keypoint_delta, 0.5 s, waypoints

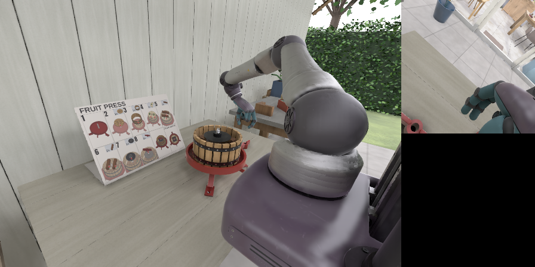R 240 319 865, 0 100 -1, 82 -1 -57, 42, tips 15 18 124, 24 75 125, 6 75 126, -10 40 66, -21 39 60. Base. Camera 1233, 2 41 91, 100 -6 0

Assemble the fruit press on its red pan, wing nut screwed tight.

R529595535506500508498500498t500500500i500501500m500500500r500500500l500500500 B500500500
